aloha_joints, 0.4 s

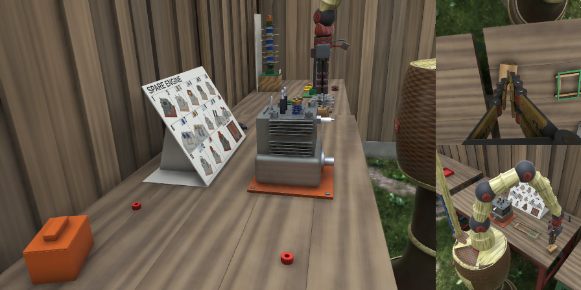R joints 38 16 41 95 0 29 -36, 430 -314 126, 0 0 -100, 5 100 0, 4. Torso joints 271. Base. Camera 405 1088 381, 31 -89 -33, -95 -31 -7
[0.669, 0.274, 0.710, 1.652, 0.004, 0.509, -0.623, 0.03, 0.271, 0.000, 0.000, 0.000]

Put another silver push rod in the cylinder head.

[0.666, 0.204, 0.674, 1.683, 0.004, 0.582, -0.619, 0.00, 0.271, 0.000, 0.000, 0.000]
